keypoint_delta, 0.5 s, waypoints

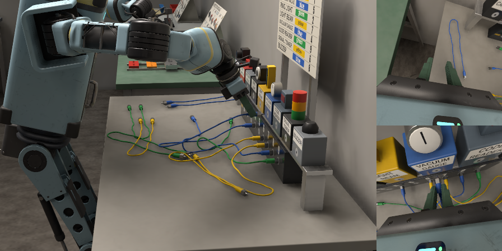R 188 504 1543, 52 85 4, 10 -1 -100, 13. L -71 454 2203, 56 83 6, 10 0 -99, 33. Base. Camera 649, 0 33 94, 100 0 0

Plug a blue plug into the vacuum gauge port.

R504500501502500487499500512 L499499500501500499501500499 B500500500
